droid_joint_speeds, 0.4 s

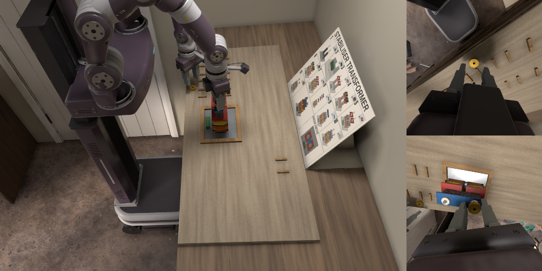R joints -6 9 38 103 1 30 165, 386 -154 170, -1 1 -100, 35 -94 -1, 34. L joints -27 7 60 106 1 7 161, 277 76 75, 0 0 -100, 71 71 0, 40. Torso joints 813. Base. Camera 411 -958 1007, -7 62 -78, 100 1 -9

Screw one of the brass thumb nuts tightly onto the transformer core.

[0.00, 0.00, 0.00, 0.01, 0.01, -0.01, -1.92, 0.64, 0.00, 0.00, 0.00, 0.00, 0.00, 0.00, 0.00, 0.58, 0.000, 0.000, 0.000, 0.000]
